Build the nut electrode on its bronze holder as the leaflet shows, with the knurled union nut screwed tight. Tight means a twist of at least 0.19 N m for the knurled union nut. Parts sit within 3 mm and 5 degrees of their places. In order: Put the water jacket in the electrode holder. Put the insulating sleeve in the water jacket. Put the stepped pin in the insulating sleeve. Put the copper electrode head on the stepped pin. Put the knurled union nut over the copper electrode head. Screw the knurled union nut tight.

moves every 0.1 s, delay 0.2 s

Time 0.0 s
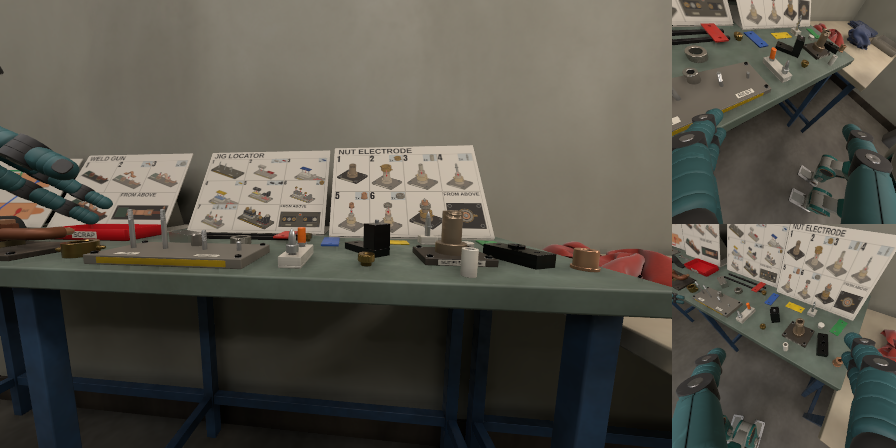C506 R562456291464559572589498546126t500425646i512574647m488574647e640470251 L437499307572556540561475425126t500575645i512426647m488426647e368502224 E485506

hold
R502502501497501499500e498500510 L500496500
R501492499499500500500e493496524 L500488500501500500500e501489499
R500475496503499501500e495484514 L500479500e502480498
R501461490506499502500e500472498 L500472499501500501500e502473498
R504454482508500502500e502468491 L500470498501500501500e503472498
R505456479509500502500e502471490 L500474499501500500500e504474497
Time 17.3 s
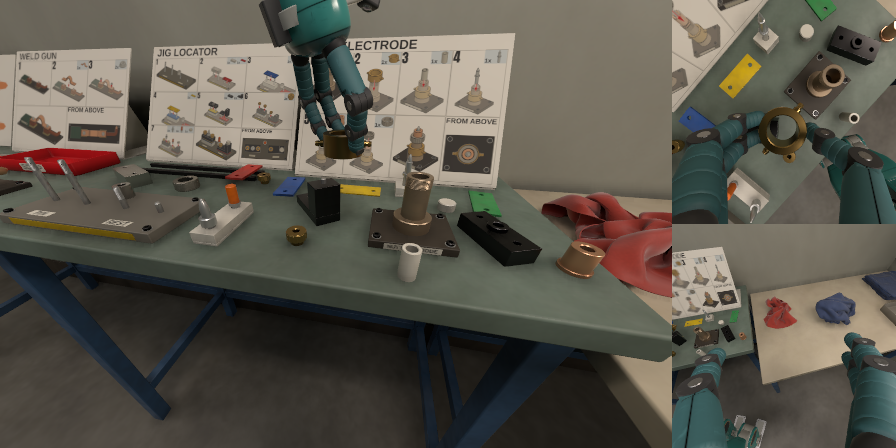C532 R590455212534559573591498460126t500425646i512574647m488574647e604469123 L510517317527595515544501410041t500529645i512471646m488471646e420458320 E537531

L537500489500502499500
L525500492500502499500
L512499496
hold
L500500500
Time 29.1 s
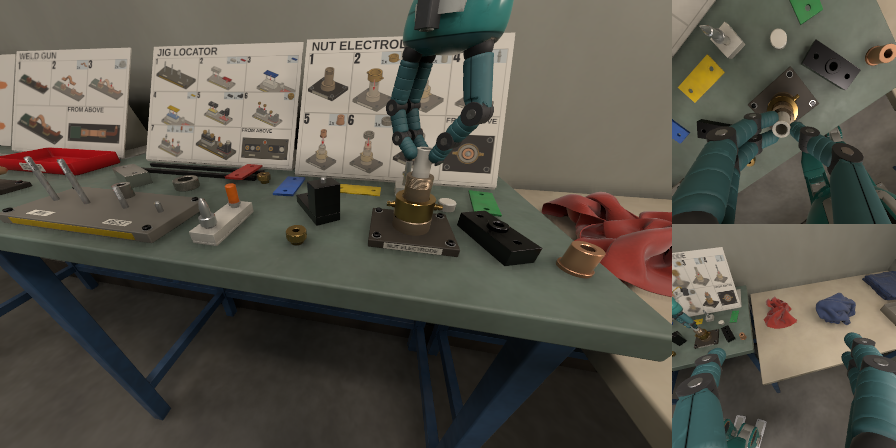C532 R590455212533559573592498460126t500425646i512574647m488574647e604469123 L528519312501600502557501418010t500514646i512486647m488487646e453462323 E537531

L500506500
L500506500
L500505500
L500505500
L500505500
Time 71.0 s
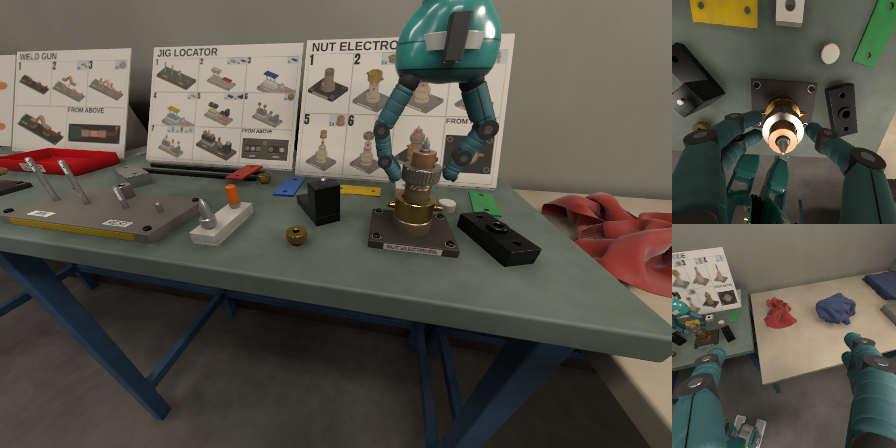C532 R590455212533559573592498460126t500425646i512574647m488574647e603469123 L528524312501600500600499491048t500533645i512468647m488468647e454472323 E537531

L499500501500446500500
L499500500499447500500
L500500500499447500500
L500500501500447500500
L499500500500447500500
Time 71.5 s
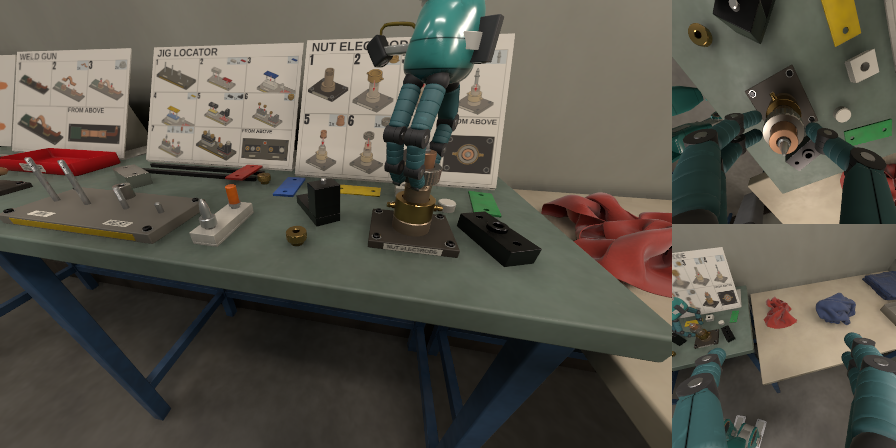C532 R590455212533559573592498460126t500425646i512574647m488574647e603469123 L527524313500600500561500580048t500533645i512468647m488468647e454471323 E537531

L499500500499447499500
L499500500499447499500
L499500500499447500500
L500500500499448500500t500496500i500505500m500505500
L500500499500458500500t500495500
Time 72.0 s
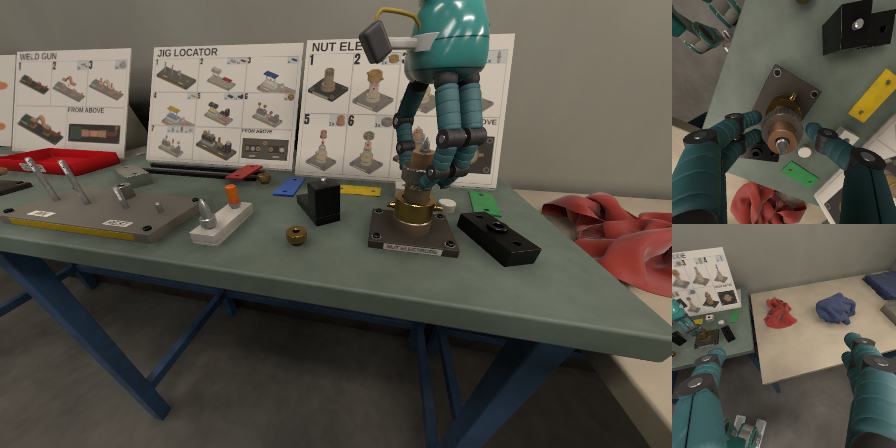C532 R590455212533559573592498460126t500425646i512574647m488574647e603469123 L527524313501600500466500594048t500533645i512468647m488468647e453472323 E537531

L500500499500470500500i500505500m500505500
L500500500500484500500t500495500i500505500m500506500
Lt500500501i500505500m500501500
Lt500496499i500503499m500504499
Lt500489496i500509497m500510497
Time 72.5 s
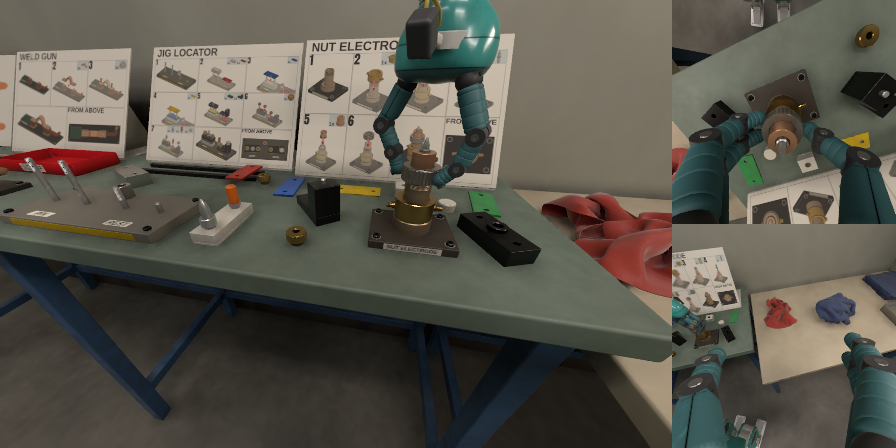C532 R590455212533559573592498460126t500425646i512574647m488574647e603469123 L527524312500600500420500560039t500528646i512473647m488472647e453472323 E537531

L499501501500502500500t500481493i500514495m500515495
L500500500500511500500t500481493i500515495m500516495
L500500500500523500500t500481494i500516496
L500500500500537500500m500516496
L500500501500547500500i500515496
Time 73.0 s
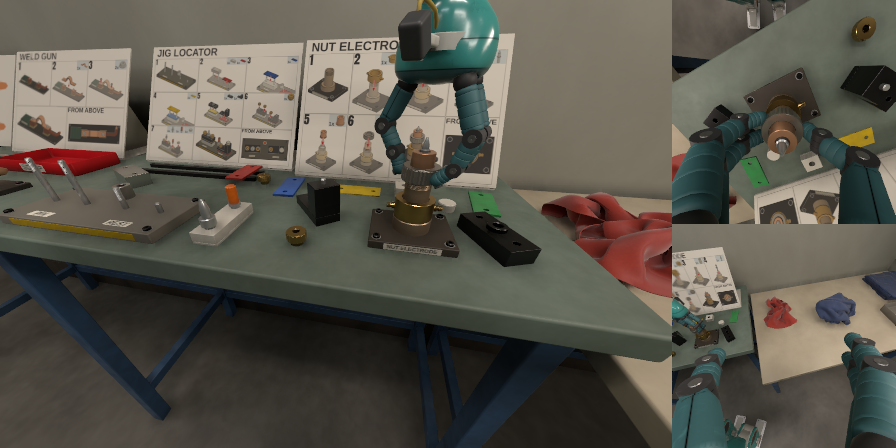C532 R590455212533559573592498460126t500425646i512574647m488574647e603469123 L527524312500600500427500569035t500526645i512474646m488473646e453472323 E537531

L500500500501552501500
L500500500501553501500
L500500500501553500500
L500500500501554500500t500484495i500513497m500513497
L500500500501553500500t500483494i500513496m500514496
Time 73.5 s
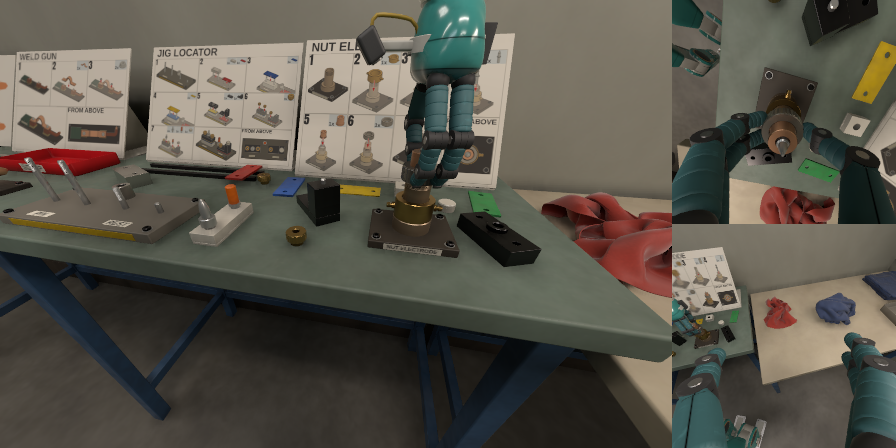C532 R590455212533559573592498460126t500425646i512574647m488574647e603469123 L527524313500600500520500598035t500526645i512474646m488474646e453472323 E537531

L500500500500553500500t500485496i500512497m500512497
L500500499500553500500t500483494i500513496m500514496
L500500499501553500500t500485495i500511497m500512497
L500500499501554500500t500482494i500513496m500513496
L500500499501554500500t500480493i500514496m500515496
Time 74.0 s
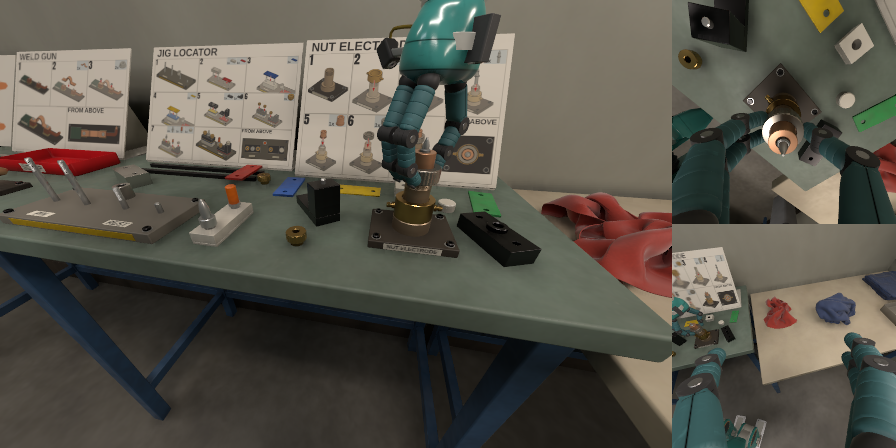C532 R590455212533559573592498460126t500425646i512574647m488574647e603469123 L528524312500600500589500546036t500527645i512475646m488474646e453472323 E537531

L500500499501553500500
L500500499501553500500
L499500499500554500500
L499500499500553500500
L499500499501553500500
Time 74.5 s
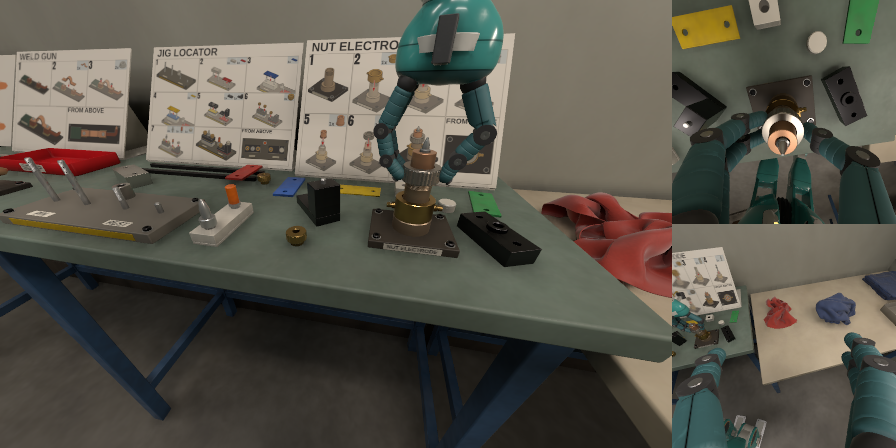C532 R590455212533559573592498460126t500425646i512574647m488574647e603469123 L528525312501600500586500449035t500527645i512475646m488474646e454472323 E537531

L499500499501553500500
L499500499500554500500
L499500500500553500500
L498500500501553500500
L498500500501553500500
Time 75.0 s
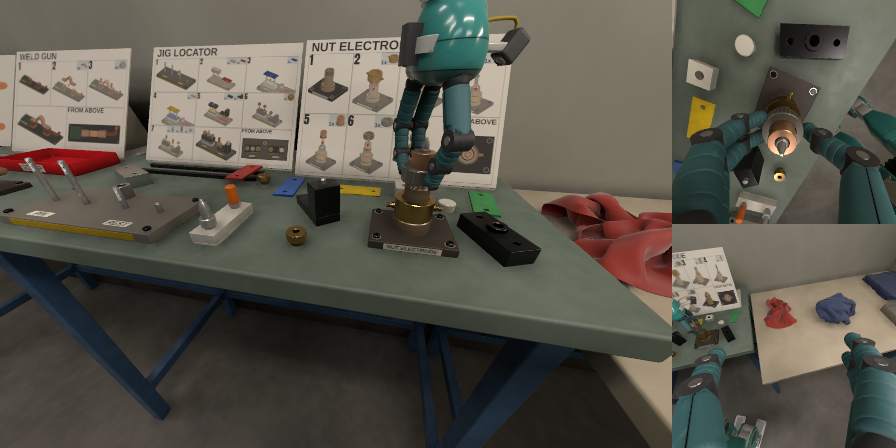C532 R590455212533559573592498460126t500425646i512574647m488574647e603469123 L528525312501600500503500400035t500527645i512474646m488474646e453471323 E537531

L499500500500554501500
L499500500500553501500
L499500501501553500500
L499500501501551500500
L499500501501542500500
